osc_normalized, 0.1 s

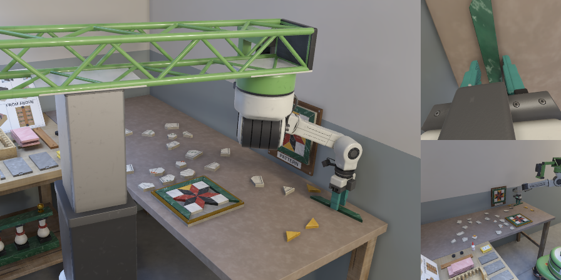R 843 210 22, 0 1 -100, -95 -31 0, 40. Base. Camera -268 -901 897, 42 82 -40, 90 -44 5

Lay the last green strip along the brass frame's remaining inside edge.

[-0.003, 0.000, 0.000, 0.000, 0.000, 0.000, 1.00, 0.000, 0.000, 0.000]
